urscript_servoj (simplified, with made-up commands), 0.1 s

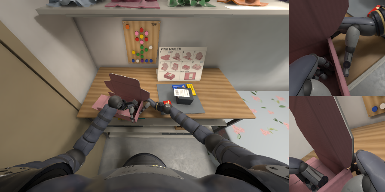R joints 25 21 -51 73 124 -26 -31, 514 47 826, -17 90 -41, 95 26 18, 96, tips 16 -17 121, 20 96 127, 4 98 126, -12 95 122, -28 96 107. L joints 12 17 -29 108 30 -83 30, 436 62 826, -33 -27 -90, -93 24 27, 96, tips 13 14 122, 13 -101 123, 2 -96 125, -12 -90 122, -27 -92 108. Torso joints 746. Base. Head 0 53. Camera 123 0 1450, 61 0 -79, 0 -100 0
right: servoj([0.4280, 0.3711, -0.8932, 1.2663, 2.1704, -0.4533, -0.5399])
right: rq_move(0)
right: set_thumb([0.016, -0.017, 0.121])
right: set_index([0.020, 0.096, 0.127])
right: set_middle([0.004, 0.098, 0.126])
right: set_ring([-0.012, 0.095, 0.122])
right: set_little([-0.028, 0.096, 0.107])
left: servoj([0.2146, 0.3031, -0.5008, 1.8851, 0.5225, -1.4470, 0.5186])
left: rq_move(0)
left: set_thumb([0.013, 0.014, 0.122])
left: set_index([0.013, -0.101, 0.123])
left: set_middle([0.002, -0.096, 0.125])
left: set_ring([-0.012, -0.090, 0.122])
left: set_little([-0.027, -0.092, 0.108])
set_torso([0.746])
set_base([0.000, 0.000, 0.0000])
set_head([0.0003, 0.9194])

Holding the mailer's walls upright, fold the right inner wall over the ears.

right: servoj([0.4053, 0.3397, -0.8765, 1.2610, 2.1704, -0.4301, -0.5754])
right: rq_move(32)
right: set_thumb([0.015, 0.000, 0.127])
right: set_index([0.021, 0.096, 0.127])
right: set_ring([-0.012, 0.096, 0.122])
right: set_little([-0.028, 0.096, 0.106])
left: servoj([0.2195, 0.2948, -0.5161, 1.8591, 0.5555, -1.4433, 0.4908])
left: rq_move(34)
left: set_thumb([0.015, 0.002, 0.125])
left: set_index([0.021, -0.090, 0.125])
left: set_middle([0.004, -0.094, 0.125])
set_base([0.000, 0.000, 0.0005])
